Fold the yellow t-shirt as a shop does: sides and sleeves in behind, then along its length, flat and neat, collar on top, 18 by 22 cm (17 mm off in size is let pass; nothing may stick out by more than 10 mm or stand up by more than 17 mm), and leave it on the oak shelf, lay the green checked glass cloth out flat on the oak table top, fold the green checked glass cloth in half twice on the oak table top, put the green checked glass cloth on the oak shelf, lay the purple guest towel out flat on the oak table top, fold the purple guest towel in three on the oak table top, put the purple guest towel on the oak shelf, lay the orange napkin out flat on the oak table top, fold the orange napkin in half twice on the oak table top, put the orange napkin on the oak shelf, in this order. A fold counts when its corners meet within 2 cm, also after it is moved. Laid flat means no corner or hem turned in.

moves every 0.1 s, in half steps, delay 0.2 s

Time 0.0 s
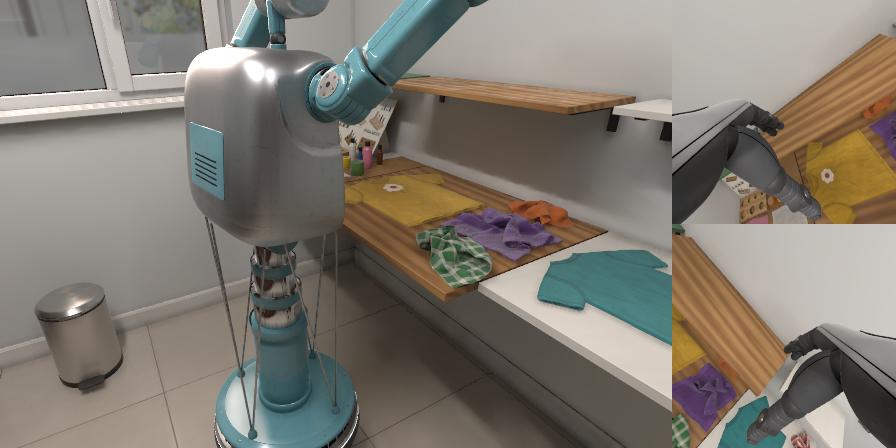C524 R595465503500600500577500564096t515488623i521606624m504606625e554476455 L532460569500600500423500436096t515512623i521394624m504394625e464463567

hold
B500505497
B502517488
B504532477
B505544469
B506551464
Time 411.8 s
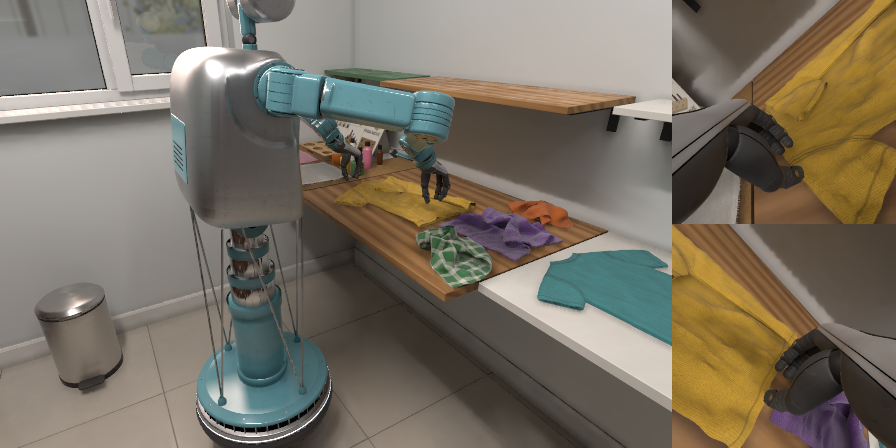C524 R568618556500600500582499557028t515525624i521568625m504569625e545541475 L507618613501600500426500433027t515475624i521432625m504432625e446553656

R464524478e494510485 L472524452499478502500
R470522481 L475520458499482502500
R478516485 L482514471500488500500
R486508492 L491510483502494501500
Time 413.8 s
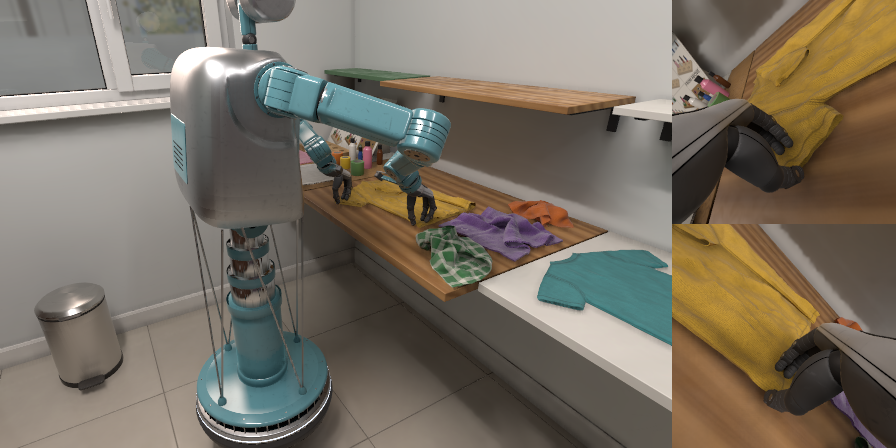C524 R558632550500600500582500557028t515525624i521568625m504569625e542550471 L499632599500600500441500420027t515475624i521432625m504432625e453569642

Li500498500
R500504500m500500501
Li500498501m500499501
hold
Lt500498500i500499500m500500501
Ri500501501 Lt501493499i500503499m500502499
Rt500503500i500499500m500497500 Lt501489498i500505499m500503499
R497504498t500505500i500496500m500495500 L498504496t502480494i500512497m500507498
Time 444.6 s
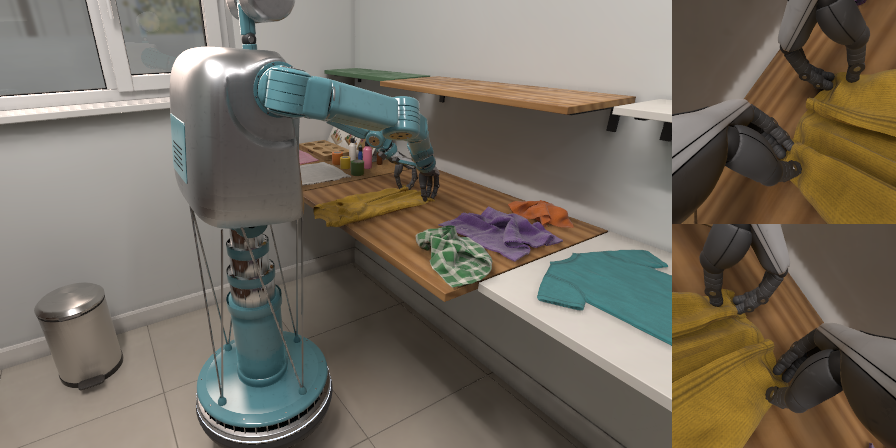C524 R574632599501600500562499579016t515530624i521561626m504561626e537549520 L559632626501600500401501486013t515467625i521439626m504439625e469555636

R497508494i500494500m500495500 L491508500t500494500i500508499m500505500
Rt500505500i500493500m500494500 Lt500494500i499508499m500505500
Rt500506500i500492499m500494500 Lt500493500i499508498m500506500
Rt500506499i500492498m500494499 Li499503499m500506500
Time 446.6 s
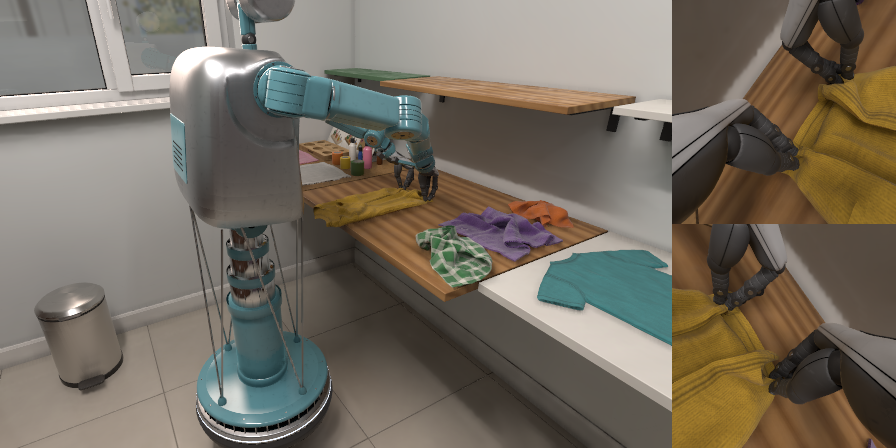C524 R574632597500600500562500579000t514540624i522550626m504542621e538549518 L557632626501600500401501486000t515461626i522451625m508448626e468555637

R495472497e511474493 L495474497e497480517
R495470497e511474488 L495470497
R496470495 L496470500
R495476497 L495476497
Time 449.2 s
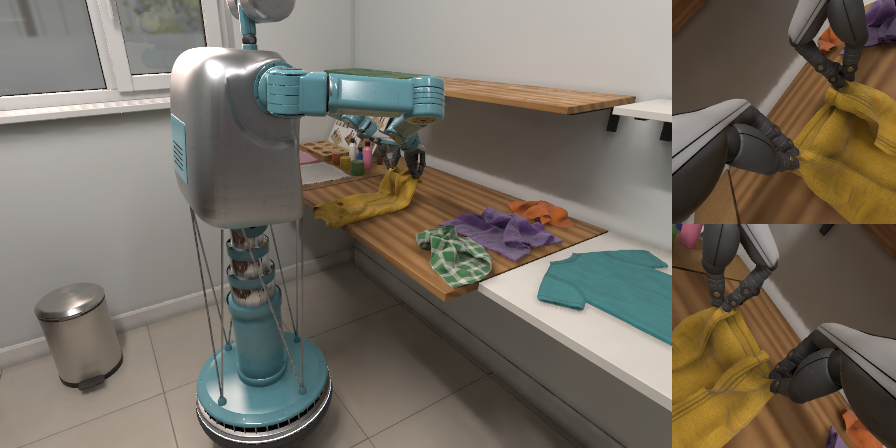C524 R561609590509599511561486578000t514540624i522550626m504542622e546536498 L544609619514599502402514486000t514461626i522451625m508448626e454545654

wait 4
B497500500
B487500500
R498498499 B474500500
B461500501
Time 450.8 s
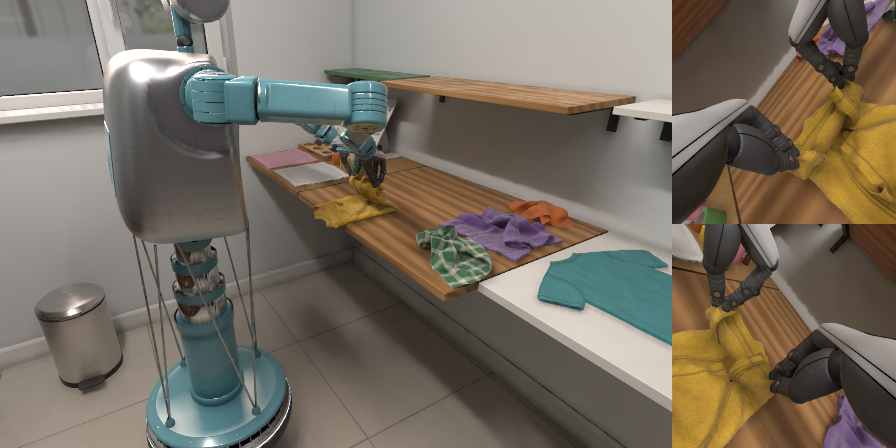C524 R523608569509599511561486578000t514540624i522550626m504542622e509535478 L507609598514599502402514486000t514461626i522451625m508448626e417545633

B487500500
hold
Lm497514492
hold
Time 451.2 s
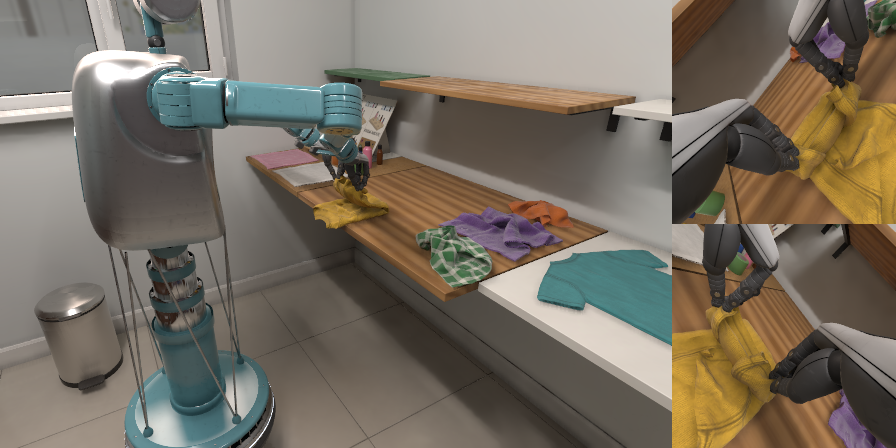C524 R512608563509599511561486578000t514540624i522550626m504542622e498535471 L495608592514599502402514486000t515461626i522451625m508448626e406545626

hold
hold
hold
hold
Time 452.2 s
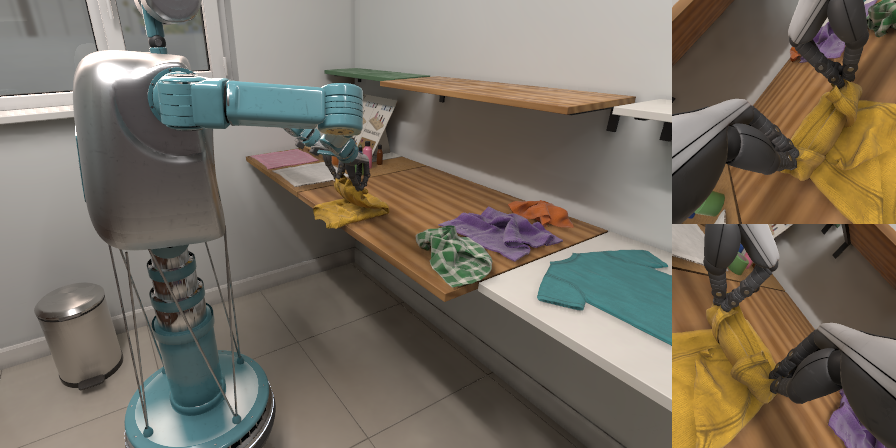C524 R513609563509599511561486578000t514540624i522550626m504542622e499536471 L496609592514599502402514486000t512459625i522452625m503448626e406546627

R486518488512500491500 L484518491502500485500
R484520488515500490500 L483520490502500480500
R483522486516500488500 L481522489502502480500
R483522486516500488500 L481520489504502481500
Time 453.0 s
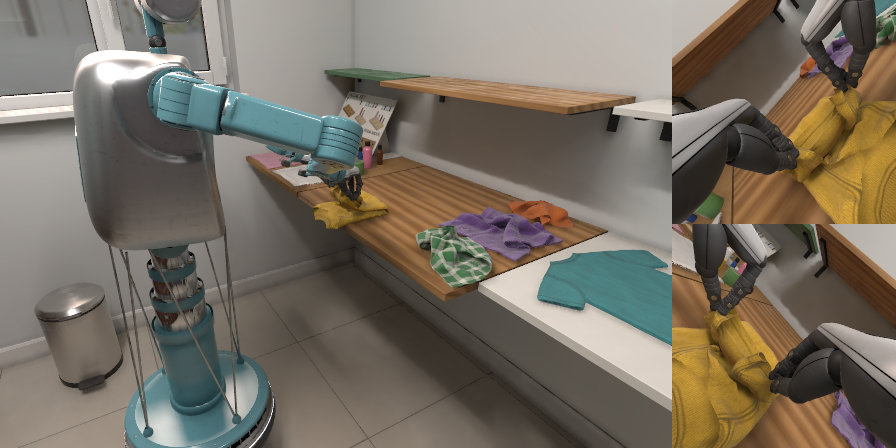C524 R507616559522593529557464573000t514540624i522550626m504542622e496551461 L490615588536593505408537487000t512459625i522452625m503448626e395559627

R484524491517500487500 L484524491503500479500
R484524491517500487500 L486524492503500479500i496524487e473534487
R489520491514500487500 L487522495502500480500
R491518492513500489500 L487518495502500485500i496524486
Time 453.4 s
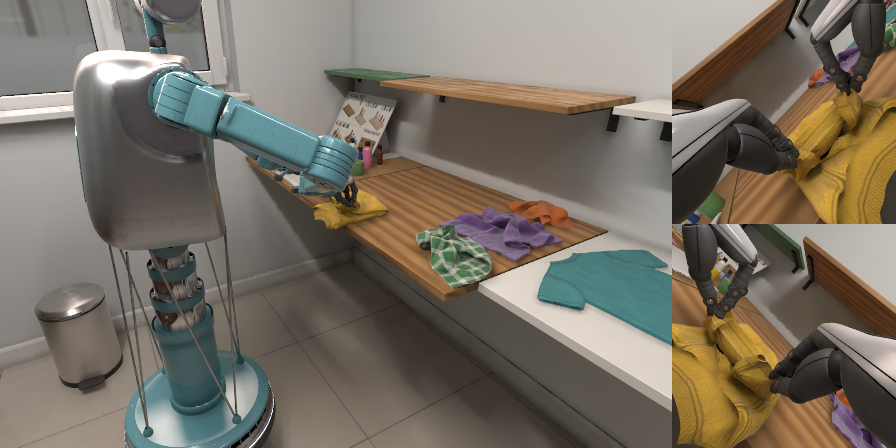C524 R504620557531586540553449568000t514540624i522550626m504542622e492561457 L487620587550586507415551488000t512459625i522453625m503448626e388569625

R491512495508500493500 L491512495501500489500
R495506497505500496500 L497506498501500494500
R498502499
L500500500501500498500
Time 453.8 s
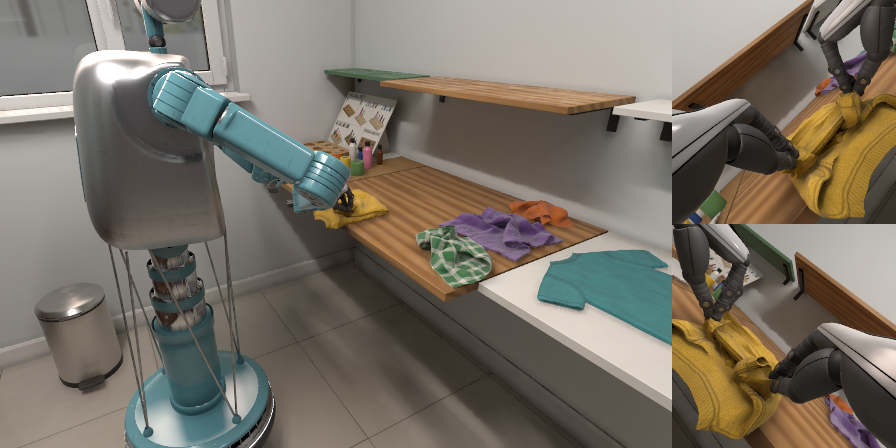C524 R502624556537580547549440563000t514540624i522550626m504542622e489567454 L485624586560580508421560489000t512459625i521453624m503448626e384574623

hold
hold
hold
hold
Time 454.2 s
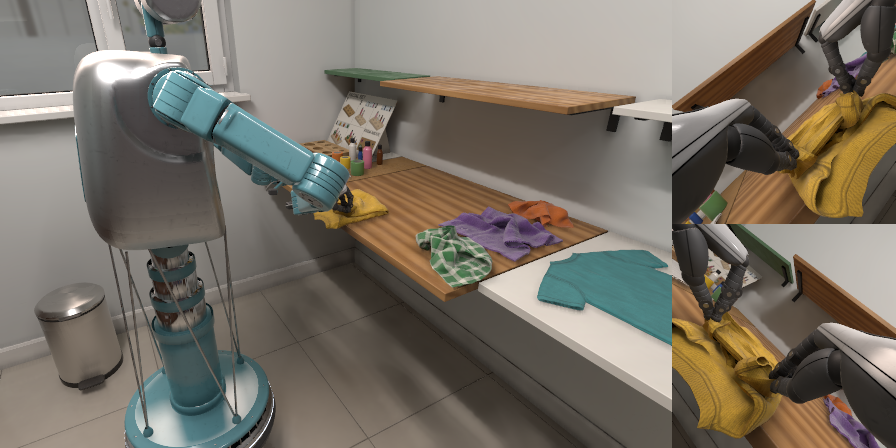C524 R502624556538579548549439562000t514541624i522550626m504542622e488568454 L485624585561579508422562489000t512459625i521453624m503448626e384575622

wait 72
Rt506536480 Lt508460479i496522487
Rt504524489i497484492m500503500 Lt506473487i498512493m502506495
Rt502502497i499503498m500514502 Lt504497497i500492501m501494499
Rt501488500i499514500m499518503 Lt503513499i500487500m501487499
Rt501484501i499518500m499519503 Lt504517500i499482501m501487500
Rt502483502i499515500m500516503 Lt504518501i499482500
Rt501493501i499505500m501508501 Lt501507500i500491500m500496500
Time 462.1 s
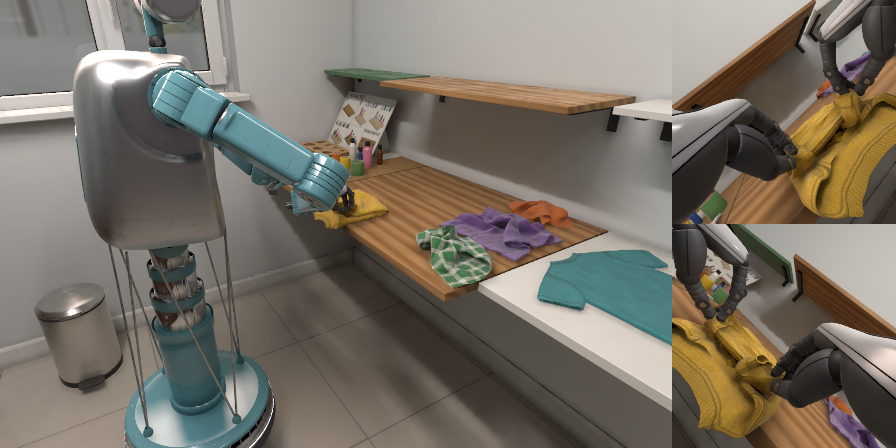C524 R502624556538579548549439562006t515536623i522559625m504556624e488568454 L485624586561579509422562489006t514463624i522444625m504439625e384575622

Rt500499500m501503500 Lt500501500i500498500
Ri500497500 Lm500501500
Li500502500
Rt500501500 Li500501500
hold
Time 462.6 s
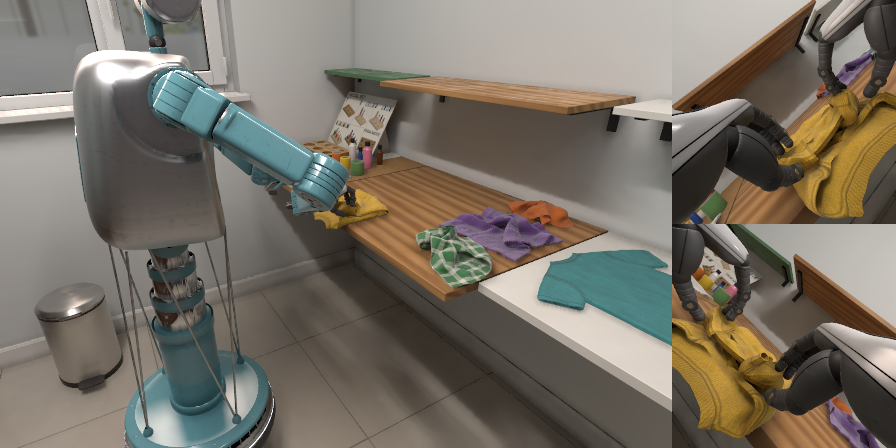C524 R502624556538579548549439562025t515527624i521567626m504567625e488568454 L485624585561579508422562489025t516473624i521433625m504433625e384575622

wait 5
R500498500499500502500t500496500i500504500m500504500 L500498500499500502500t500504500i500496500m500496500
R502494501496500502500t500494500i500506500m500506500 L500494500499500506500t500506500i500494500m500494500
R503486502493500505500i500505500 L503486502499500511500
R503478502488500509500 L503480502498500515500
R504474505483500513500 L504474500497500521500
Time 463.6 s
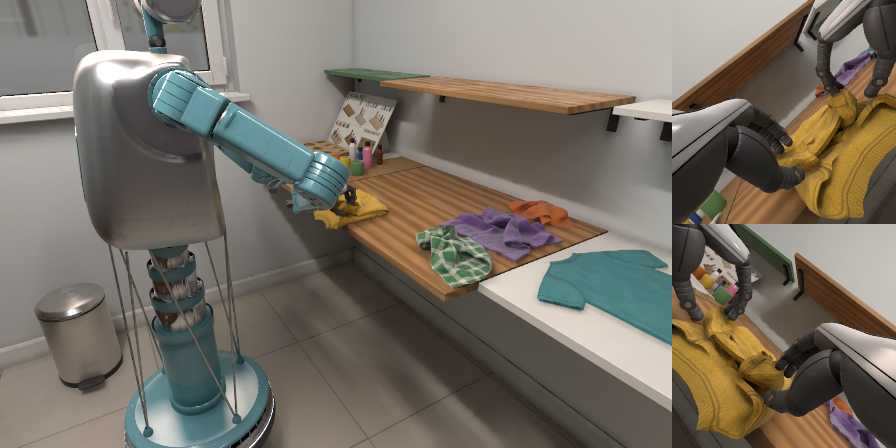C524 R502623556537580547550441563033t515523624i521571626m504571625e489567454 L485623585559581508420559489033t515477624i521429625m504429625e384574623

R506474506481500517500 L506474501498500524500
R508478507479500516500e525450521 L510478503497500526500
R509482508479500516500e523450525 L513484505497500526500
R511486509479500516500e519452527 L514486508497500526500
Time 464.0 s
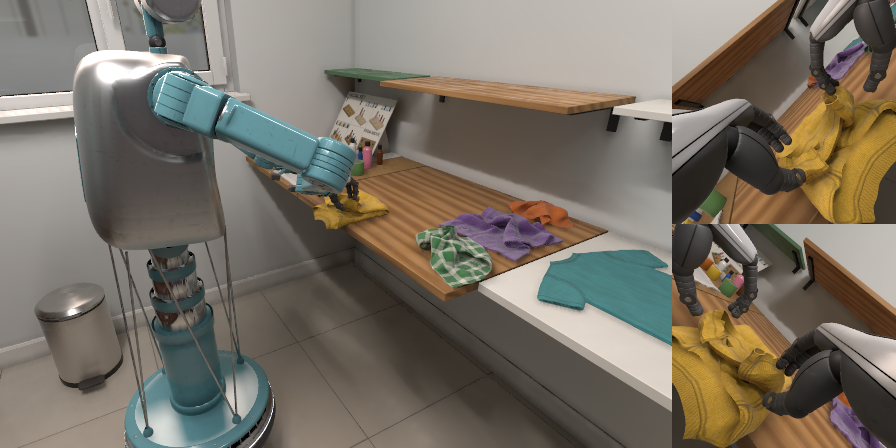C524 R503618556528589536555454570036t515522624i521572626m504572625e492560456 L486618586546589507412546488036t515479624i521428625m504428625e388567626

R513490510479500516500 L514490508497500526500
R513490510479500516500 L515490506495500525500
R515490511479500516500 L517490507495500525500
R516494509479500516500 L517492507497500526500e540456495
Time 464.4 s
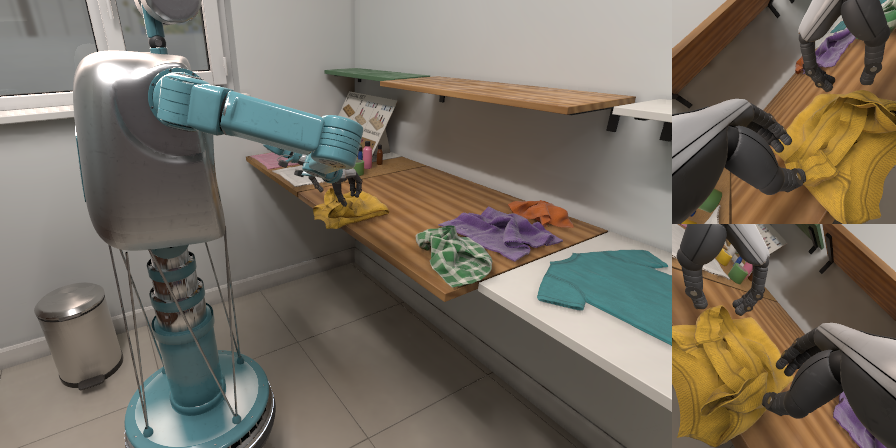C524 R505616558518596522559472576036t515521624i521572626m504572625e497550461 L488616587528596504405529487036t515479624i521428625m504428625e396559628

R516496509481500517500 L517496507497500526500e540458491
R516498512481500517500 L518498508497500526500
R516500512479500516500 L518500508497500526500
R516502512479500516500 L518502508497500526500
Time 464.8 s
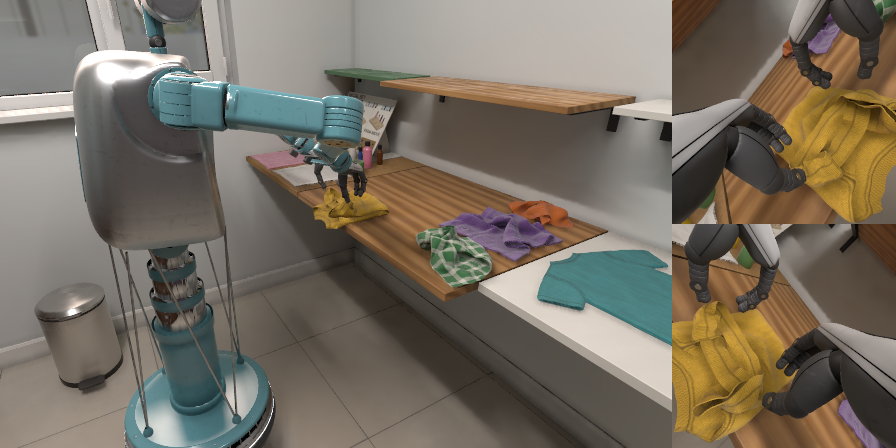C524 R508615559506600508561490578036t515521624i521572626m504572625e498541468 L491615589510599502401510487036t515479624i521428625m504428625e404550627

R516502512479502516500 L518504508495500525500
R517502510483502513500 L517502507496500523500
R513502510486500513500e492488534 L514500508498500520500
R508500507491500508500 L510500503498500512500
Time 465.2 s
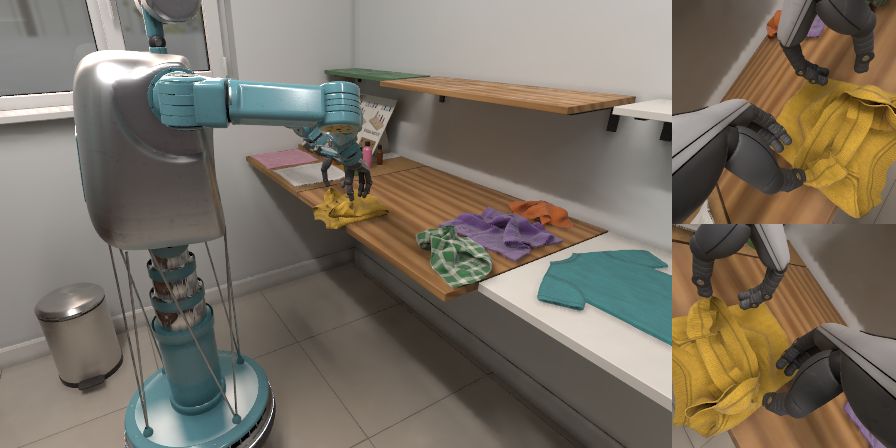C524 R511615562495600493562509578036t515521624i521572626m504572625e498535478 L494615591491600499401491487036t515479624i521428625m504428625e411545622

R502498504494500503500 L505502503499500506500
R502500501 L502500501
hold
hold
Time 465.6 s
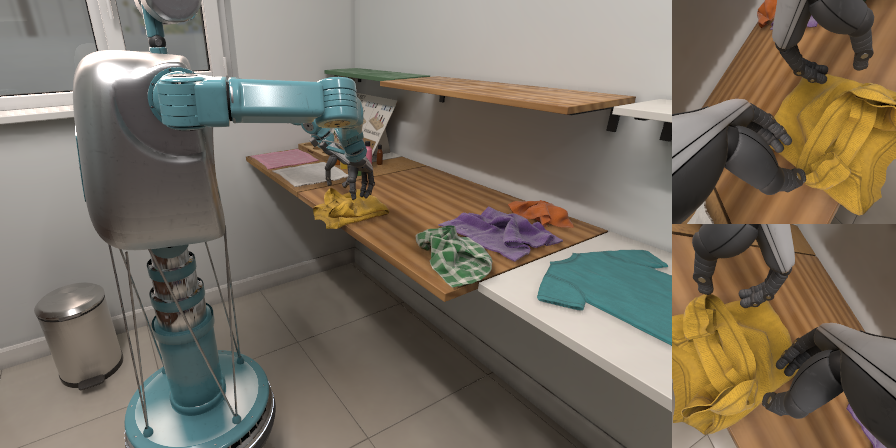C524 R512615562490598486561517577036t515521624i521572626m504572625e496534483 L496615591483598498402483487036t515479624i521428625m504428625e416544619

hold
R499502502t500494500i500505500m500505500 L502504501t500506500i500494500m500494500
R501506505499500502500t500489500i500511500m500511500 L503506502t500511500i500489500m500488500
R504512509t500486500i500513500m500513500 L507512504499500502500t500513500i500487500m500487500
R505518515499500502500t500490500 L509518508m500491500
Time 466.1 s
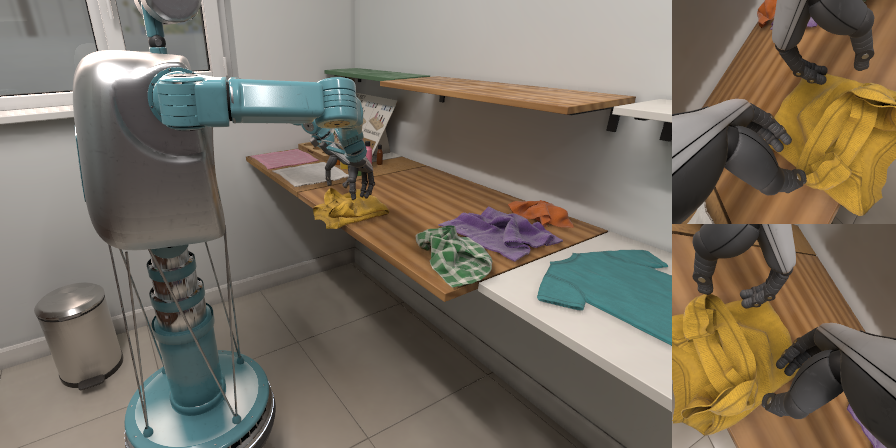C524 R512616563490598486561517577041t515519624i521575626m504575625e496534484 L496616591483599498402483487042t515482624i521424625m504425625e416544619

R504522514499500502500 L509524505501500503500
R503526511 L507524504501500503500
R501526505497500501500 L503526502
R499528502 L500526500499500502500
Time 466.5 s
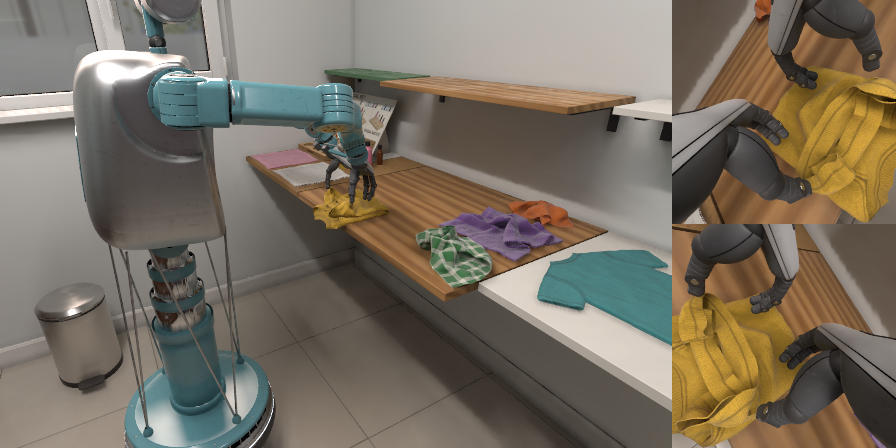C524 R513619565488598485561519577064t515507624i521586626m504586625e495537487 L498620593481598498403481487064t515492624i521414625m504414625e417546616

R497524498 L495524497
R491520495499500502500 L491520495e503502499
R488512493 L488514493e498500503
R483508490 L484508491
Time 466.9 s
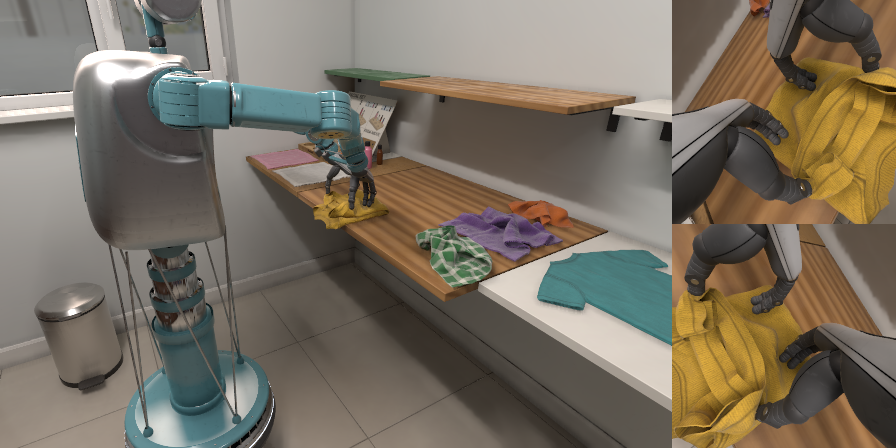C524 R513625565488598484560520577064t515507624i521586626m504586625e493541489 L497625592480598497403480487064t515493624i521414625m504413625e418549615

R481504489 L481504489
R481502489 L479502488499500502500
R483500490 L481500489
R481500489e504488493 L483500490
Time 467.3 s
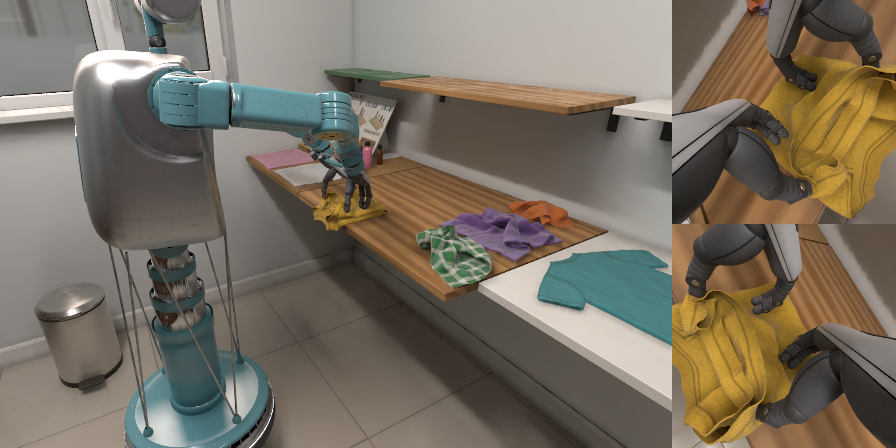C524 R509626563487598484560521577064t515507624i521586626m504586625e494541488 L494626590480598497403480487064t515493624i521414625m504413625e417549616

R481500489 L483500490
R483500490 L481500489
R483500490 L481500489
R484498488 L483500490
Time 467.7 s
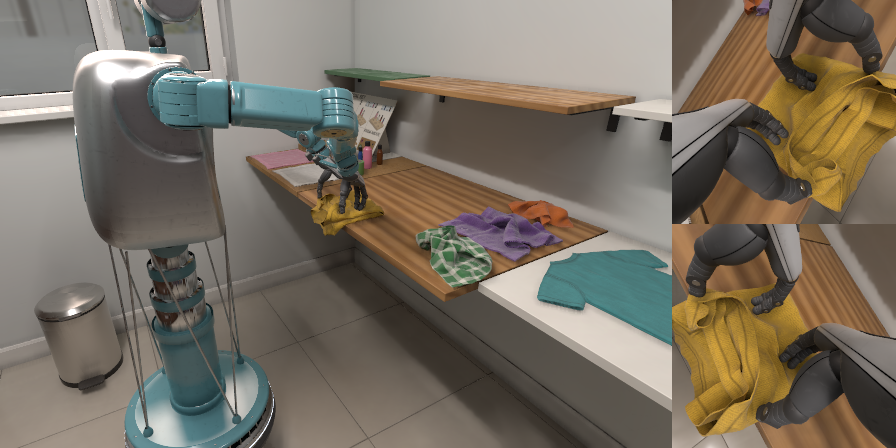C524 R505626561487598484560521577064t515507624i521586626m504586625e495540486 L490626588480598497403479487064t515493624i521414625m504413625e415549618

R483498490 L483500490
R484500491 L486500492
R490500494 L491500495
R495500497 L495500497
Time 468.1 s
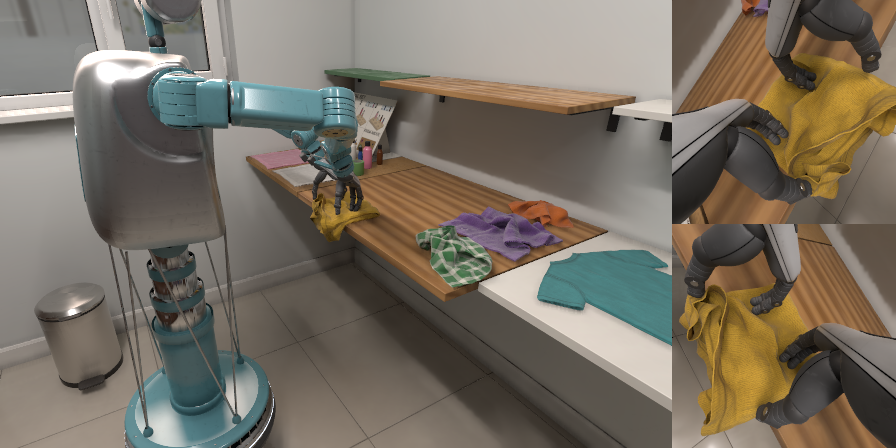C524 R502626559487598484560521577064t515507624i521586626m504586625e495539484 L486626586480598497403479487064t515493624i521414625m504413625e413549620

R498500499
hold
hold
hold
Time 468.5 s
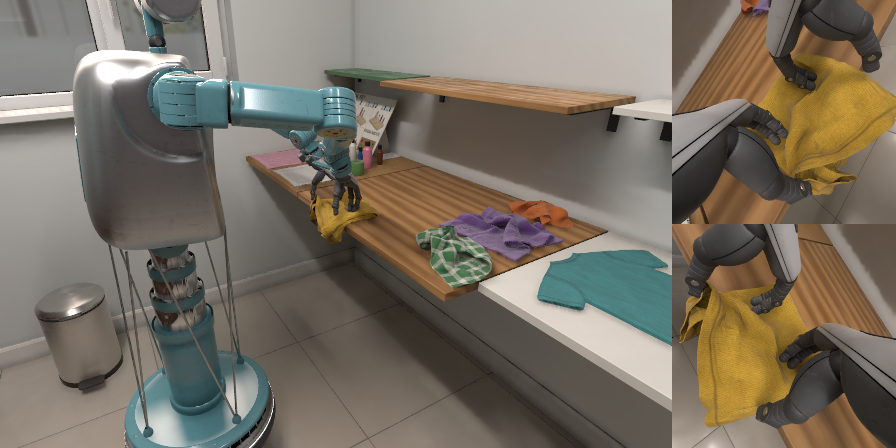C524 R501626558487598484560521577064t515507624i521586626m504586625e496539483 L485626585480598497403479487064t515493624i521414625m504413625e412549620

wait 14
R502502501
R503502502 L503502502
R505502503 L507502504
R509502505 L509502505
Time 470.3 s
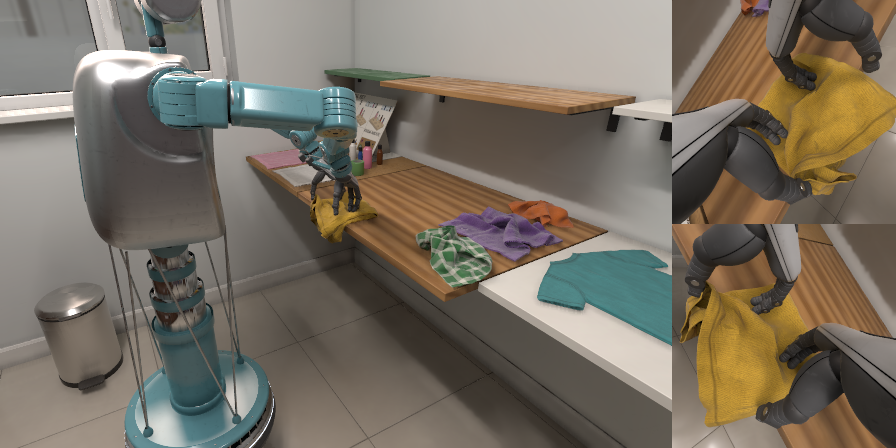C524 R501626558487598484560521577064t515507624i521586626m504586625e496539483 L485626585480598497403479487064t515493624i521414625m504413625e412549620

R512502507 L510502506
R514502508 L512502507
R514500508 L514500508
R514500508 L514500508
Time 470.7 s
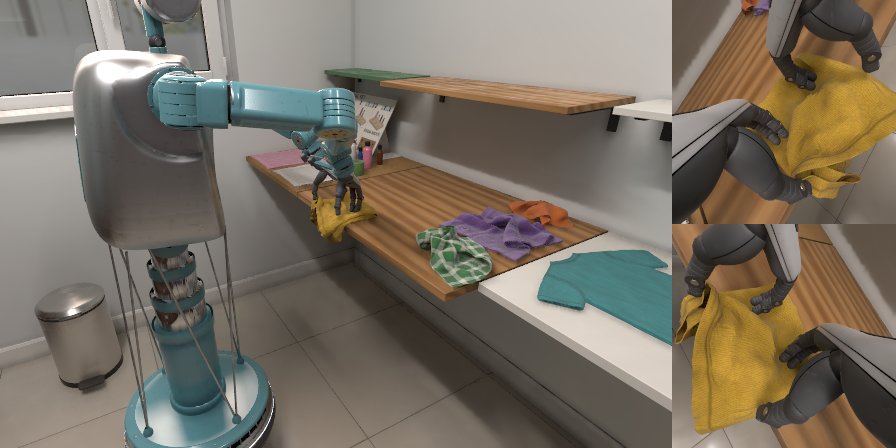C524 R503627559487598484560521577064t515507624i521586626m504586625e495540484 L487627586480598497403479487064t515493624i521414625m504413625e413550619

R512500507 L514500508
R512500507 L514500508
R514500508 L513500510
R512500507 L512500507e510494494
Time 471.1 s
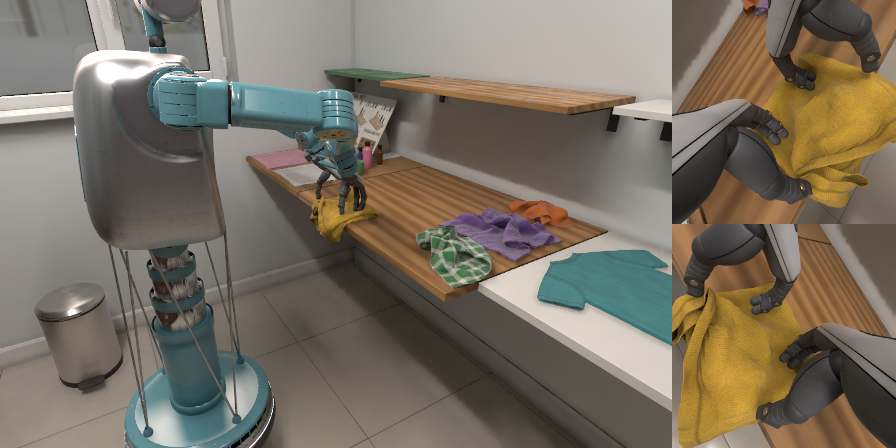C524 R505627561487598484560521577064t515507624i521586626m504586625e495540485 L490627588479598497403479487064t515493624i521414625m504413625e415550618

R510500506 L510500506
R509500505 L509500505
L505500503
hold
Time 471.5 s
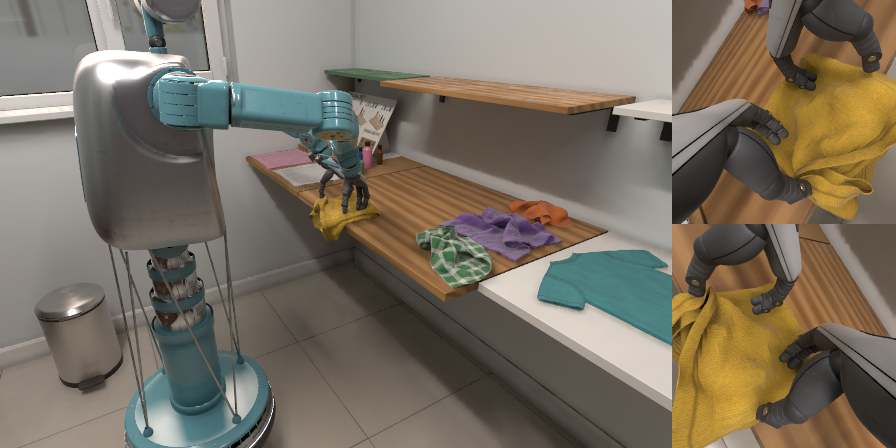C524 R508627563487598484560521577064t515507624i521586626m504586625e494541487 L492627590479598497403479487064t515493624i521414625m504413625e416549617

hold
hold
hold
hold
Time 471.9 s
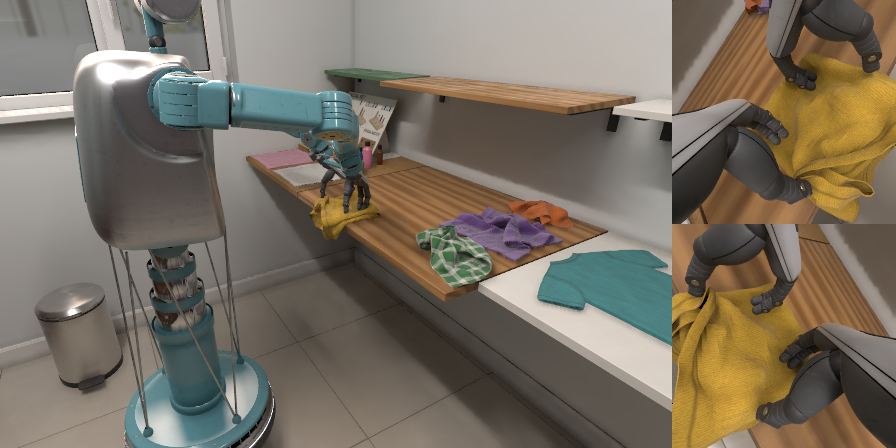C524 R509627563487598484560521577064t515507624i521586626m504586625e494541487 L493627590480598497403479487064t515493624i521414625m504413625e417549616

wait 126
R500498500 L500498500
R501496498 L499496502
R502488497e504486498 L499490502
R504482493 L496484502
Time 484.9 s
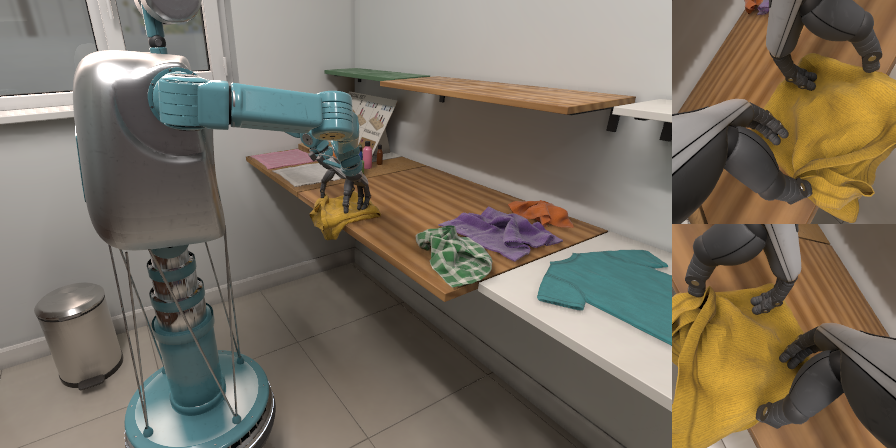C524 R508627563487598484560521577064t515507624i521586626m504586625e494541487 L493627590480598497403479487064t515493624i521414625m504413625e417549616

R503480490 L496480502
R501478489 L494478503
R498478487501500498500 L491482499501500498500
R490480485505500496500 L486486497501500494500
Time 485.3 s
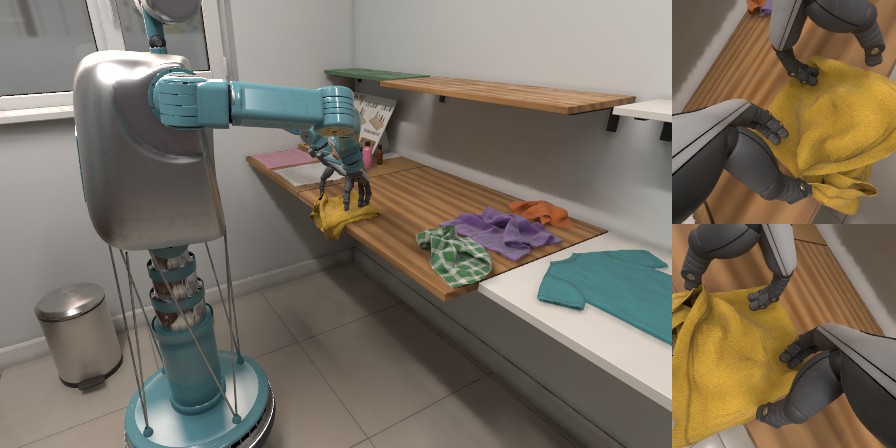C524 R509623562487598484560521577064t515507624i521586626m504586625e495538485 L492624590480598497403479487064t515493624i521414625m504413625e416548618

R482484483508500493500 L478490490501500489500
R473488482509500492500 L470494488502500488500
R469490482511500493500 L466498483502500488500
R470492480512500491500e507498467 L466502483502500485500
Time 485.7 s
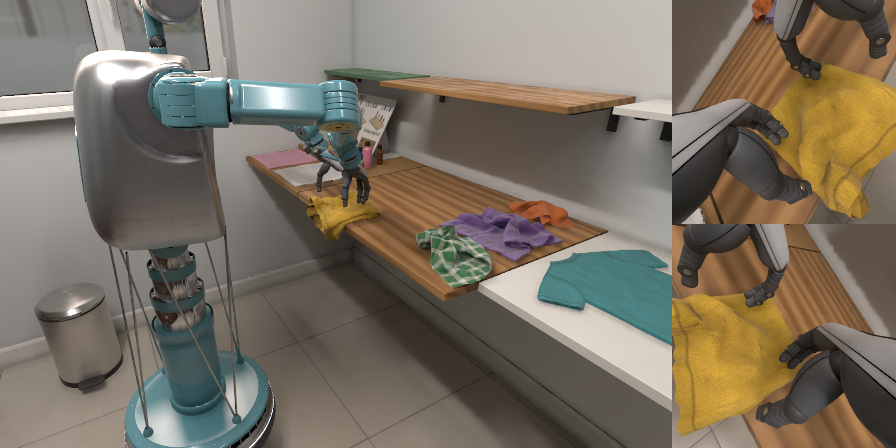C524 R507619559490599487561516578064t515507624i521586626m504586625e497535480 L490620590484599498402484487064t515493624i521414625m504413625e412546622

R468498479513500489500e505506466 L466504483501500482500
R468502479516500488500e503518463 L466506483502500480500
R466504478517500487500 L467508481503500479500
R466508478518500485500 L467510481504500477500
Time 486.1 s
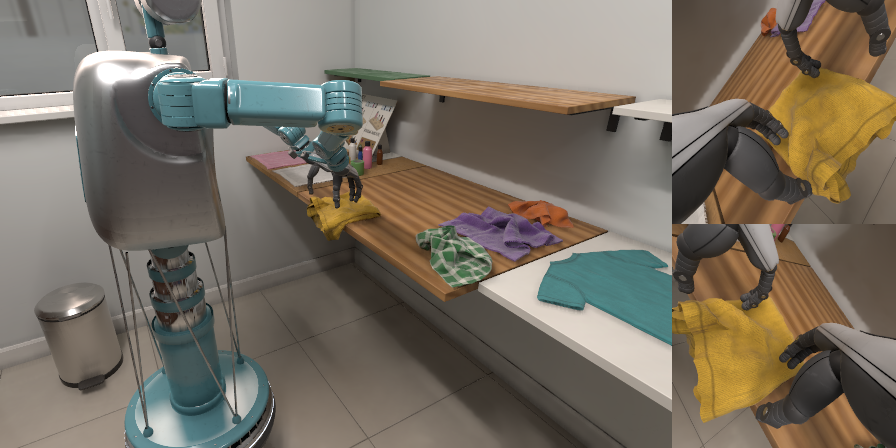C524 R501618555497600496562505579064t515507624i521586626m504586625e499535473 L483620586496600499401496487064t515493624i521414625m504413625e405549626

R467510481521500484500 L466512483503500474500e461534508
R467510481521500484500 L466512483503500474500e460534505
R468512479521500484500 L466514483503500474500e460540502
R468514479522500482500 L467516481504500472500e458544497
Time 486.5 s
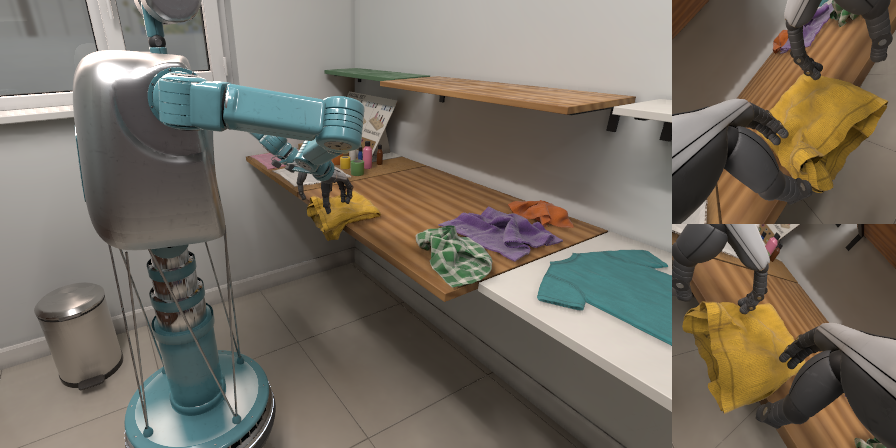C524 R494619551508599510561487578064t515507624i521586626m504586625e498543464 L476622582513599502402513487064t515493624i521414625m504413625e397555629

R469516482522500482500 L467516481504500472500
R469514482523498481500 L468514484505500471500
R470516483523500481500 L470514485505500471500
R472516484524500482500e479546484 L472512484504500470500
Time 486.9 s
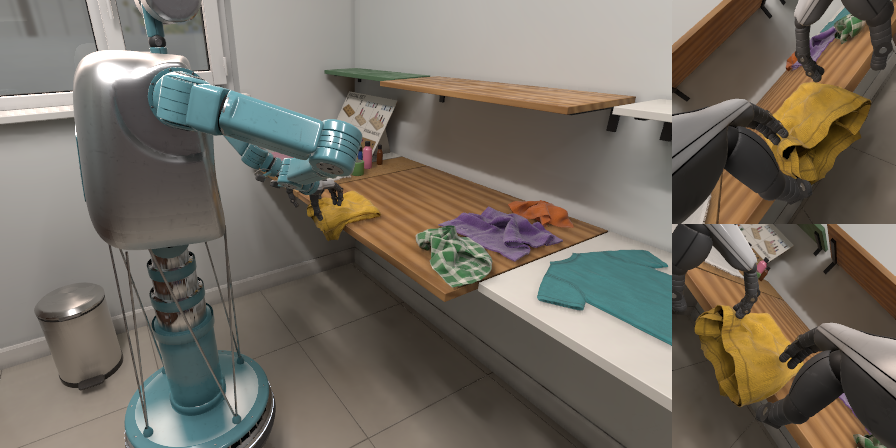C524 R488621547520595525559468574064t515507624i521586626m504586625e495553458 L470625578532595504406533487064t515493624i521413625m504413625e388564628

R476516486524500482500 L476512486504500470500
R477516487523500481500 L477512487505500471500
R476516489523500481500 L478510485505500471500
R476516489524498482500 L478508485504500470500e481528480
